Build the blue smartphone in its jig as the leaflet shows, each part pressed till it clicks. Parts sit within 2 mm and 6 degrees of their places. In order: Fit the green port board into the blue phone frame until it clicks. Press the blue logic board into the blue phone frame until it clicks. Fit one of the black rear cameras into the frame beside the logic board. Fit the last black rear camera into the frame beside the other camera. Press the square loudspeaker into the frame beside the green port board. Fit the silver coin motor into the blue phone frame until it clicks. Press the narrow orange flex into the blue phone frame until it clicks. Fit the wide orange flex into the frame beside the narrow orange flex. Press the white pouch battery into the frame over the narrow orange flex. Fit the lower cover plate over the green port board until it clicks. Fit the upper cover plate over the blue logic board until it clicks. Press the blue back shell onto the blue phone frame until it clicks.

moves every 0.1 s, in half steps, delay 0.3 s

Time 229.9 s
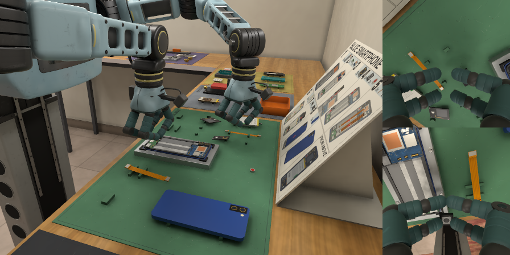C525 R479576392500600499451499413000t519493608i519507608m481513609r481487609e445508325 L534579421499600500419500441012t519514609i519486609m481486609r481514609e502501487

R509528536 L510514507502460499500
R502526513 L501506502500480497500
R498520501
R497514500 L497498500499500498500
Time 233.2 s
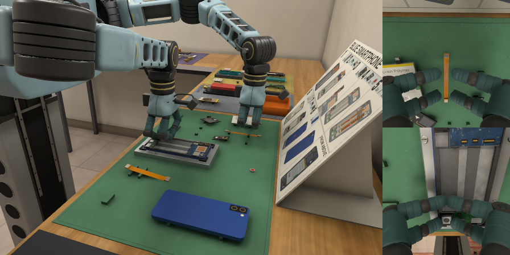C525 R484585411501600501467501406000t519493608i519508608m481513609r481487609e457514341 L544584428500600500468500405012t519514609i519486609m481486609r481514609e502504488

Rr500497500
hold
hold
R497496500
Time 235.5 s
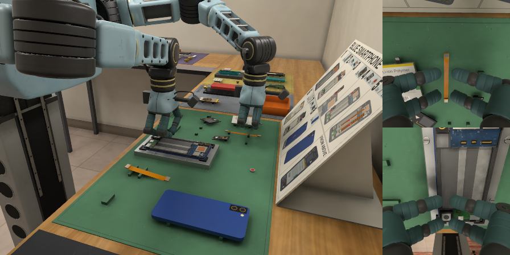C525 R484584411500600500468500405006t519489609i519511609m481511609r481489609e457513341 L544584428500600500468500405012t519514609i519486609m481486609r481514609e502504488

R499512498499500498500
R499512498m500501501r500499501
R497514500r500499501
R497516500m500502502
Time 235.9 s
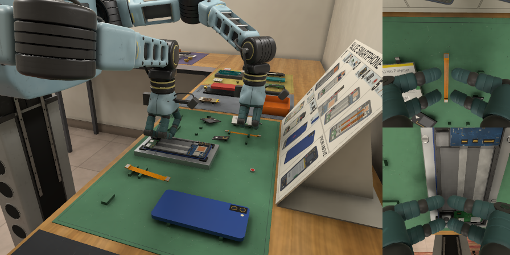C525 R484585411500600500468500405002t519490609i519509608m481509608r481491608e457514341 L544584428500600500468500405012t519514609i519486609m481486609r481514609e502504488

R497518500r500498502
Rm500502503r500498503
Rm500502504r500498504
Rm500503505r500498505
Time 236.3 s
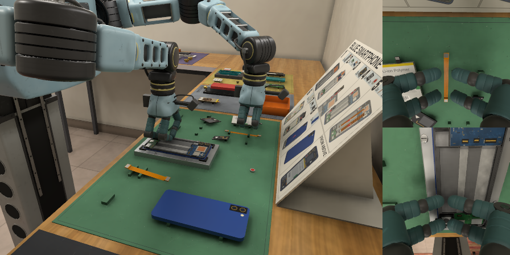C525 R484586411500600500468500405003t519490609i519510609m481509607r481491607e457514342 L543584428500600500468500405012t519514609i519486609m481486609r481514609e502504488

Rm500503506r500497506
R497508500
R497498500t500498501m500503507r500497507
R497486500
R497476500t500499500m500504506r500496506
R497468500t500501499 L497496500
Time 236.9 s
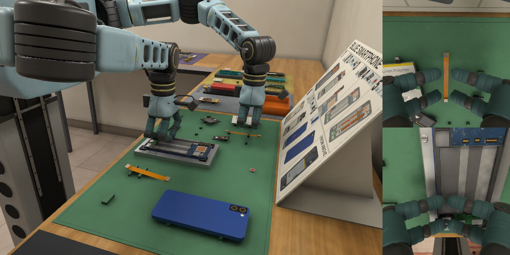C525 R484586411500600500468500405003t519491609i519510609m481509607r481491607e457515342 L543584428500600500468500405012t519514609i519486609m481486609r481514609e502504488

R497466500m500500499r500500499
R497476500t500501500m500498497r500502497
Rm500498496r500502496
hold
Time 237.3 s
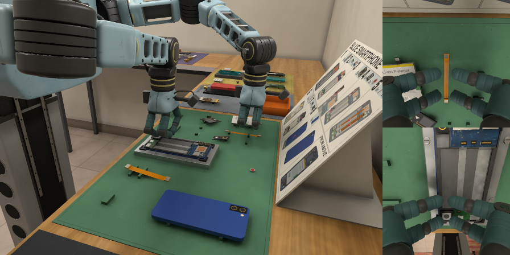C525 R484583411500600500468500405004t519489609i519510609m481512613r481489613e457513341 L544584428500600500468500405012t519514609i519486609m481486609r481514609e502504488

hold
R508492494500506500500t500494500i500506500m500505499r500495499 L496486501500484500500
R520484487500512500500m500505500 L490468503500466500500e497476502
R541478474500520500500r500495500 L473448508500446500500
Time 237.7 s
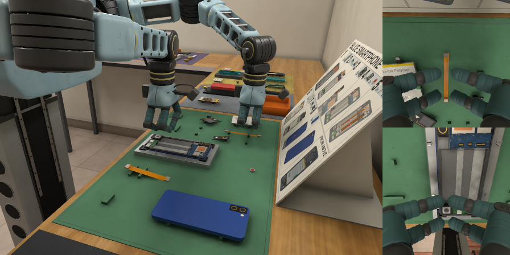C525 R484580411501600500468500405003t519490609i519510609m481510610r481490610e457511341 L544584428500600500468500405012t519514609i519486609m481486609r481514609e502504488

R560478463500524500500 L458440514501436502500
R584484452500526500500m500501500 L454452515501438502500
R601490444500526500500 L460470513501448502500
R610498437500528500500 L474488509500468500500
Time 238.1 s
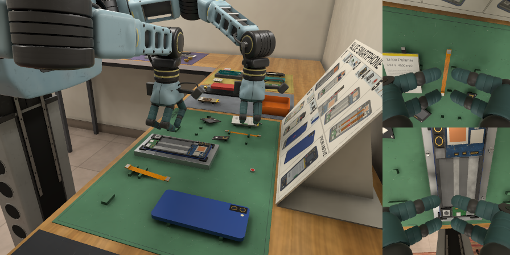C525 R487578410500600500464500407013t519485609i519514609m481514609r481486609e457510341 L543581428500600500480500402012t519514609i519486609m481486609r481514609e502500489

R614504435499528498500
R614512435499528498500 L496500501501496502500
R610518437500526497500
R596524445500526497500
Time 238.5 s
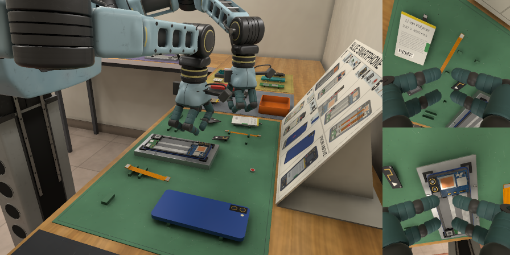C525 R505575400499600500447500415015t519484609i519516609m481515609r481485609e457511341 L535573431500600500518500402012t519514609i519486609m481486609r481514609e500495495

R579528456499526496500 L497498500
R554528469498524497500
R533524480498520497500
R514516489
